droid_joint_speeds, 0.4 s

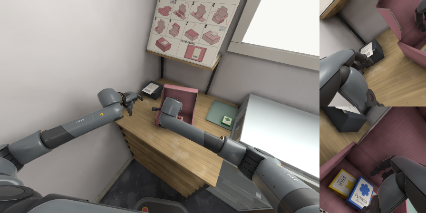R joints 43 22 -61 92 7 -87 75, 597 -16 811, 3 -13 -99, 99 -15 5, 52, tips 17 0 124, 28 93 125, 6 44 75, -13 41 67. L joints 19 63 -38 118 30 -49 43, 588 218 862, 17 -5 -98, -95 27 -17, 71, tips 17 13 122, 29 -105 124, 6 -44 74, -13 -40 67. Torso joints 621. Base. Camera 130 11 1375, 68 9 -73, 13 -99 0

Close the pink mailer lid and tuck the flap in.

[-0.10, 0.17, -0.19, 0.68, -0.51, -0.41, 0.22, 0.45, 0.000, 0.000, 0.000, 0.000, 0.000, 0.000, 0.000, 0.000, 0.000, 0.000, 0.000, 0.000, 0.01, 0.00, 0.00, 0.00, 0.01, 0.00, 0.00, 0.27, 0.000, 0.000, 0.000, 0.000, 0.000, 0.000, 0.000, 0.000, 0.000, 0.000, 0.000, 0.000, -0.002, 0.000, 0.000, 0.000]
